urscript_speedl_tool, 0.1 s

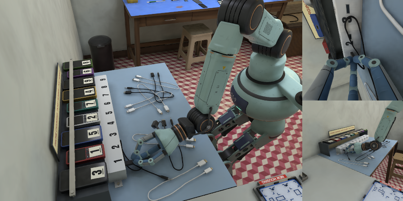R -51 632 429, -87 29 -41, 46 77 -43, 0, tips 0 -7 146, 8 4 145, -6 7 145. Base. Camera 672, 0 66 75, 100 0 0

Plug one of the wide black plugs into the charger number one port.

speedl(in_tool([0.000, 0.000, 0.000, 0.00, 0.00, 0.00]), a=5)
rq_move(229)
set_thumb([0.000, -0.158, 0.019])
set_index([0.146, 0.084, 0.035])
set_middle([-0.187, 0.053, 0.042])
set_base([0.000, 0.000, 0.00])
